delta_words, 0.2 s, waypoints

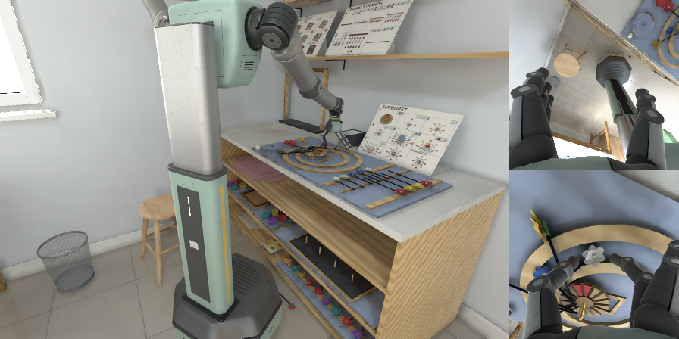R 434 464 1472, -3 100 1, 79 3 -61, 47, tips 0 -33 145, 23 102 130, 0 32 147, -23 102 130. L -219 -7 1557, 0 100 0, 84 0 -54, 126, tips 0 76 145, 23 -74 147, 0 -74 147, -23 -74 147. Base. Camera 1308, -1 38 92, 100 2 0

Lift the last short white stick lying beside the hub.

R down 9 away 1 tipaway 0t500500500i500500500m500500500r500500500 L right 0 tipaway 0 B500500500
